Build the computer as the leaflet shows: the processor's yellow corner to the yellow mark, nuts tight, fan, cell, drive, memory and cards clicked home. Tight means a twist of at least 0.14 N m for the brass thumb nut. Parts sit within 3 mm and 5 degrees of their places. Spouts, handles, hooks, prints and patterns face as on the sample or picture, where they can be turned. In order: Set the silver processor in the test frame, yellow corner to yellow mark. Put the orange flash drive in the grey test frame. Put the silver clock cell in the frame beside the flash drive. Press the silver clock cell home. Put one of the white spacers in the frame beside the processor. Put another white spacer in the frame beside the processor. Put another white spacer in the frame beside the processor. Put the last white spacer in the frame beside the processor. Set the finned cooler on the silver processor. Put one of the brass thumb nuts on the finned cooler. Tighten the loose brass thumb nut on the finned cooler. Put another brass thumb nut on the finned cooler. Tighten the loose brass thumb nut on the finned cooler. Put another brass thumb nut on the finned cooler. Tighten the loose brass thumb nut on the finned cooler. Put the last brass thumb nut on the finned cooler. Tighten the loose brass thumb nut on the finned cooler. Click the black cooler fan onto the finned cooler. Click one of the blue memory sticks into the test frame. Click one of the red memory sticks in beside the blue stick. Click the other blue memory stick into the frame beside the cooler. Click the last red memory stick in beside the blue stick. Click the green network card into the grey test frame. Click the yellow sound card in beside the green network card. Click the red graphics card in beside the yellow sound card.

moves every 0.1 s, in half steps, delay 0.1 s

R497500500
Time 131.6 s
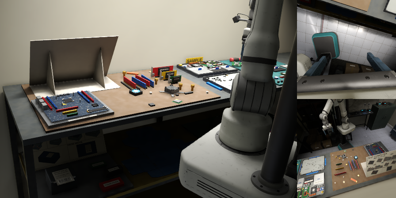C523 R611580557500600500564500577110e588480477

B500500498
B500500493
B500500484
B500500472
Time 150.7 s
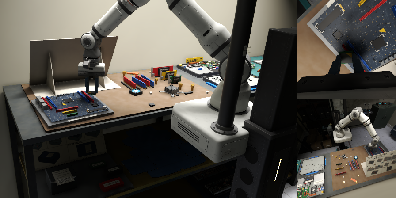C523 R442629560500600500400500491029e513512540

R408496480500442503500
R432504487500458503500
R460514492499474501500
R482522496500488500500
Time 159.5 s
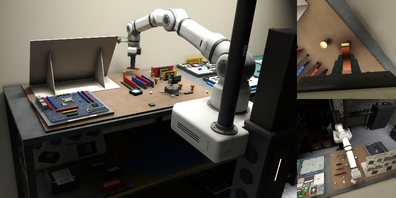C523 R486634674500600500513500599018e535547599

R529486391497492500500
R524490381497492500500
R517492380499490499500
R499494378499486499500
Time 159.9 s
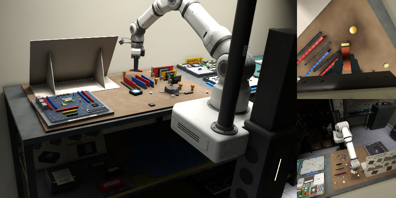C523 R491631652500600500507500600018e538523587

R483496380499484499500
R469498383499482499500
R461498383499480499500
R458496383497480500500
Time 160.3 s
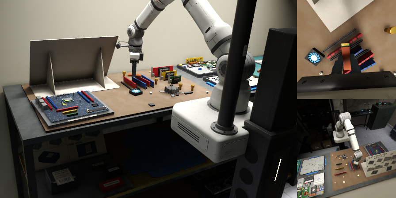C523 R488630626500600500496500600018e536510574

R458498383499480501500
R459498384500480500500
R458498383499480499500
R458498383497480500500
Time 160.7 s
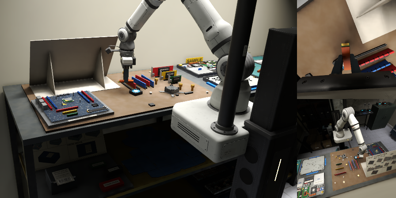C523 R479630601500600501481499598018e532505560

R458498383499482501500
R458496383500482500500
R458496383500480500500
R459498384497480500500
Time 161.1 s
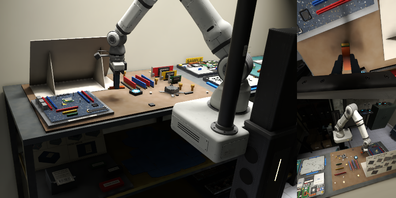C523 R470629576501600501467500594018e527502547

R459498384497480500500
R459498387500480500500
R461498394500482500500
R469502414499486501500
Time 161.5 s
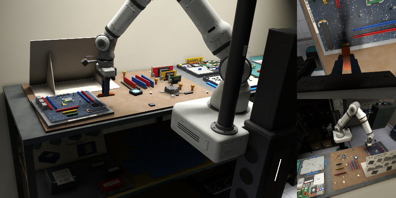C523 R460629551501600501453500588018e522502535

R477508438497488500500
R485516463
R494524483
R499520496
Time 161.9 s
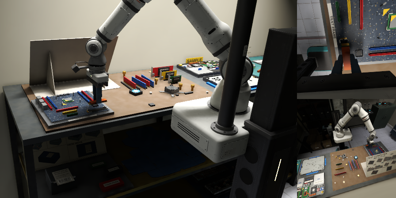C523 R455631537501600500446501584018e519504528

R500514500
hold
hold
hold
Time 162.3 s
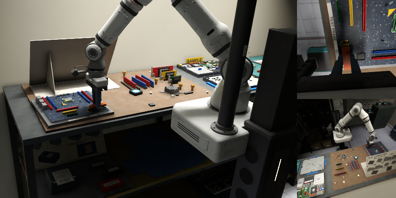C523 R455634536501600500446501584018e517506528

hold
R500502500501498501500
R500506500
R501508499
R503510500
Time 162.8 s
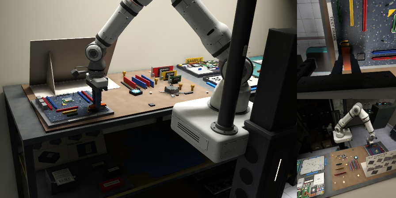C523 R455634536501600500445500584018e517506528

R503510500
R500510500
R500512500
R500514500
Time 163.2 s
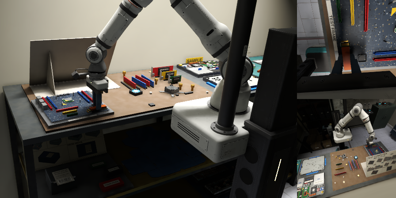C523 R455637536501600500445500584018e516507528

R500522500
R500530500
R500536500
R500540500500500500500
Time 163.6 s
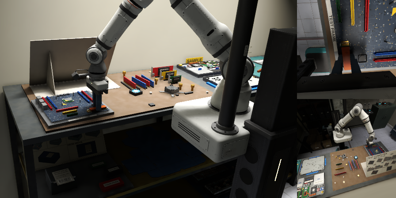C523 R455637536500600500445500584018e515507528

hold
hold
R500532500
R500528500
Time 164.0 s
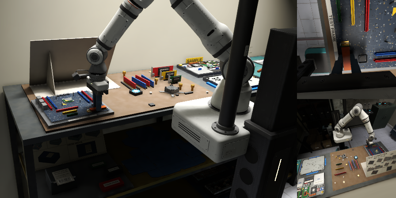C523 R455638536499600500445499584018e515508528

R500518500
R500508500
R500502500
R500498500
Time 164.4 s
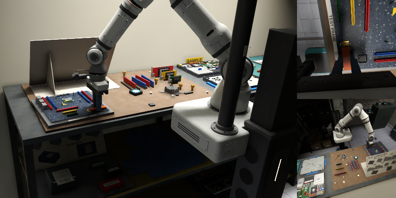C523 R455638536499600500445499584018e515507528

R500496500
hold
hold
R500496500499500499510
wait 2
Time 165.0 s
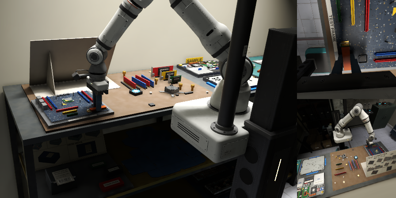C523 R455637536500600500445500584022e515507528

hold
R500494500
R500482500
R501466504
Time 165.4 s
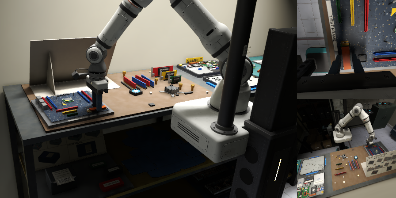C523 R455636536500600500445500584028e516507528

R506452511
R514456528
R525472552
R535486579
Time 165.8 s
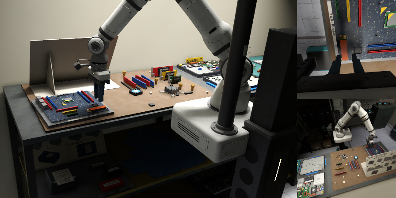C523 R457627540500600500445500584028e521502529

R545488600
R552490610
R552488615501502501500
R552490615
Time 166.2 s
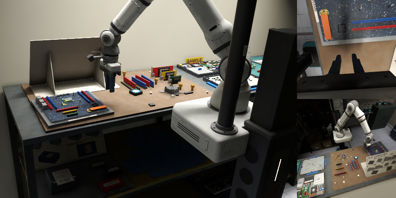C523 R467625562500600499445500584028e527499538

R552490615
R552490615
R552488615501502499500
R552488615
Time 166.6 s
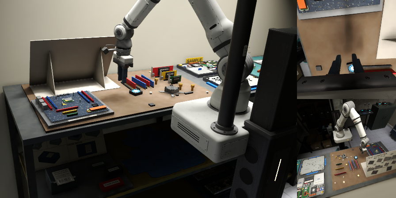C523 R479623587499600499446500584028e534498550

R552490615
R552490615
R552490615
R552490615501502499500
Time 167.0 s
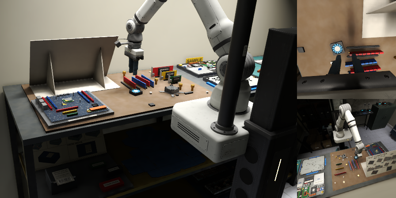C523 R490620612499600499446500584028e540499561

R552488615
R551490614
R551490614
R549492615501502501500
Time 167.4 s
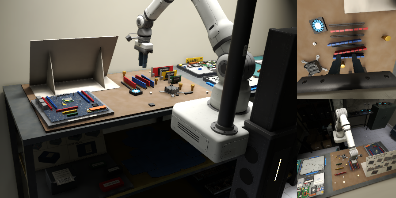C523 R502618636500600499447500585028e546504573

R546496615
R537508614
R525524614501500499500
R514538614
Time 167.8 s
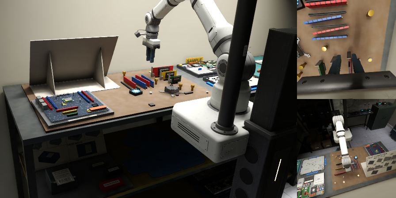C523 R511619661499600500448500585028e550514587

R507548613
R502550603
R499544586
R498540559
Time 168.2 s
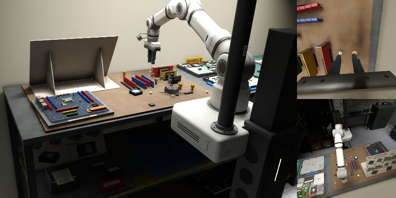C523 R513628684500600499448500585028e549537602

R499538533
R499532516
R499522504
R499512501
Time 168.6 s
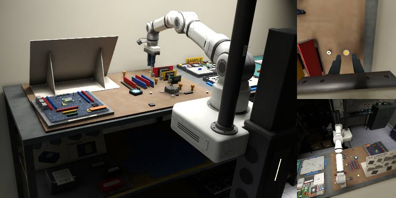C523 R513636691500600500448500585028e549553608

R499504499
hold
hold
hold
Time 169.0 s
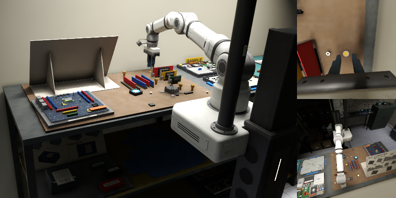C523 R513637691500600500448500585028e548554608

R501506499
R501516499
R501526499
R500530500500502500500
R500524500
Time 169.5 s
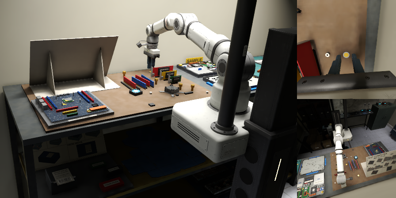C523 R513640691500600500448500585028e548555608

R501514499
R501506499
R500502500
R500502500
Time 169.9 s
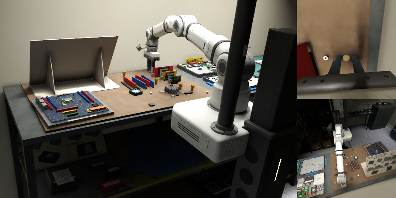C523 R513644691500600500449500586028e548557609

hold
R500498500500500500487
hold
hold
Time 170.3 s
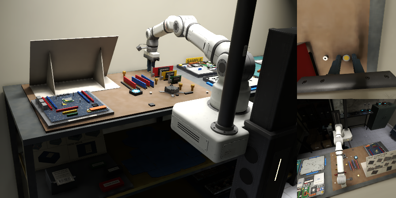C523 R513644691500600500449500586028e548558609

hold
hold
hold
R500486500
R500472497
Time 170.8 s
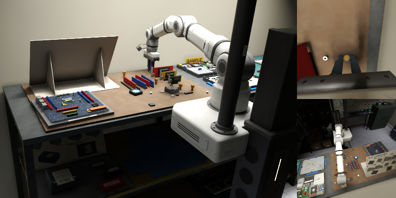C523 R513644691500600500449500586019e548558609

R498456490
R496450479
R487462456
R478480428
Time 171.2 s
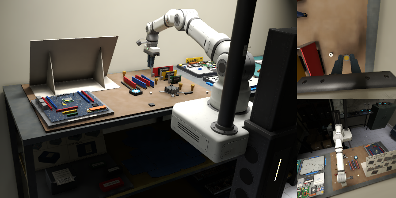C523 R512635688500600500449500586019e548550607

R469490403
R465492384500498500500
R463492377
R463492377
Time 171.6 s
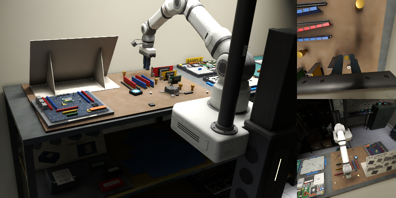C523 R505633666500600501448499585019e545530596

R463494377
R462494376
R462494376
R459494379
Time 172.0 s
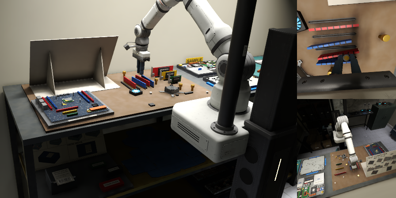C523 R496631640500600501448499585019e541515583

R454496382
R448496382497498500500
R445498385
R444498386
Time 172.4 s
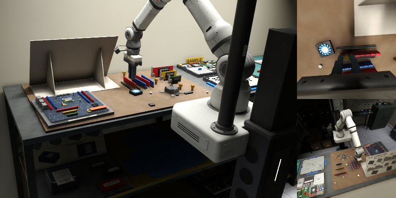C523 R486630614500600500447500585019e536507569

R441498386500498500500
R442498385
R442498385
R442498387
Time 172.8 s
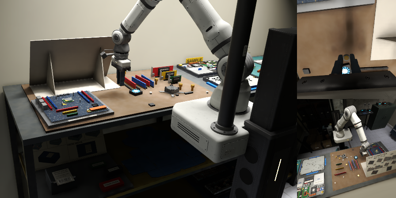C523 R473630589500600501446500584019e529504556

R442496387499498501500
R442496387
R442496387
R445498393
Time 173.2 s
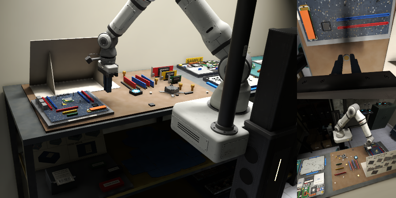C523 R460630565500600501446499584019e523504544

R455504411
R467508434
R481516462
R490522482
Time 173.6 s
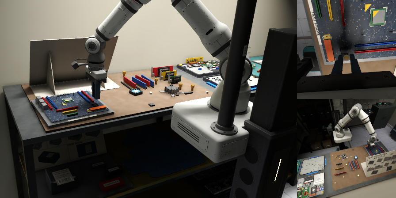C523 R451631548500600500446500584019e517506534

R497522494
R500516500
hold
hold
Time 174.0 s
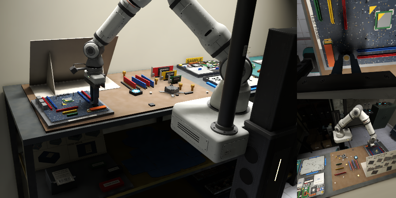C523 R451635547500600500446500584019e515509533

R500500500500498500500
hold
hold
R500502500
R501506499
